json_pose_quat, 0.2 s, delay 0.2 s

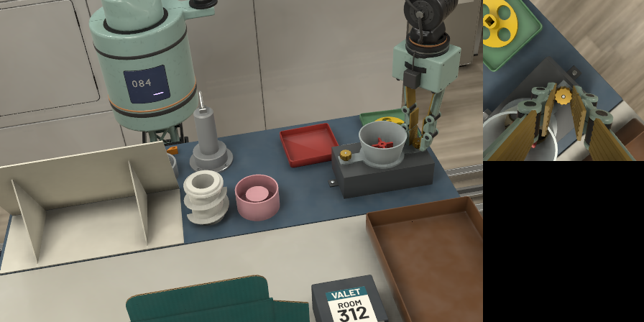R 677 650 103, 0 0 -100, 80 61 0, 25. Camera 1817 169 1037, -78 4 -63, 13 99 -10
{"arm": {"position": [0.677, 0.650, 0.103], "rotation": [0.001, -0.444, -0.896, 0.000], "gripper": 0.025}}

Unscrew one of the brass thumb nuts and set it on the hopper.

{"arm": {"rotation": [-0.001, -0.532, -0.847, 0.000], "gripper": 0.040}}
